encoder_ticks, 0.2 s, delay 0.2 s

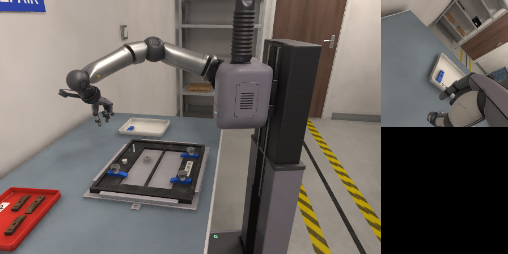R joints 114 6 47 61 119 105 -21, 534 -99 93, 0 0 -100, -50 -87 -1, 15, tips 13 20 104, 13 58 105, 5 37 62, -8 34 55. Torso joints 707. Base. Camera 289 825 458, -8 -91 -40, -100 9 0
3343,2120,2587,2745,3398,3247,1806,15,13,20,104,13,58,105,5,37,62,-8,34,55,707,0,0,2048

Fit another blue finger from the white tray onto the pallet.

3331,2327,2526,2815,3607,3209,2235,15,13,20,104,13,57,105,5,37,62,-8,34,55,706,0,0,2048
